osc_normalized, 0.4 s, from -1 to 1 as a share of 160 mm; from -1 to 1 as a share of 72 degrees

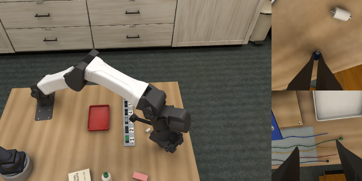R 397 -298 127, 3 -2 -100, 0 100 -2, 75. L 507 24 14, 27 -17 -95, 78 62 12, 10. Camera 360 -414 822, 8 66 -75, 99 -13 -1

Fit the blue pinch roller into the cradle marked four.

[0.000, 0.000, 0.000, 0.000, 0.000, 0.000, -1.00, 0.003, 0.000, 0.020, 0.001, 0.002, 0.000, 1.00]
